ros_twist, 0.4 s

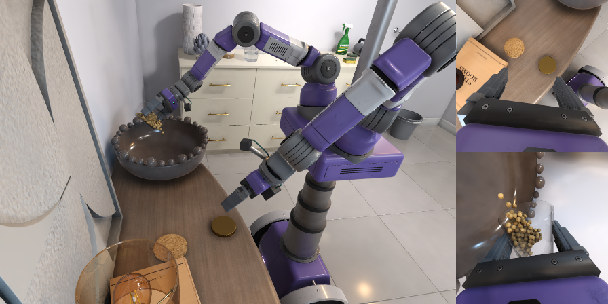R 682 -207 198, 77 39 -50, 22 58 79, 78. L 427 297 216, 43 -31 -85, -76 -63 -16, 94. Camera 587 826 725, -18 -81 -56, -98 17 7

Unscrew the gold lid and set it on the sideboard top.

right_twist: {linear: {x: 0.001, y: -0.002, z: -0.008}, angular: {x: -0.57, y: -0.28, z: 0.37}}
right_gripper: {position: 0.068}
left_twist: {linear: {x: -0.030, y: 0.143, z: 0.102}, angular: {x: -0.42, y: -0.29, z: 0.24}}
left_gripper: {position: 0.094}
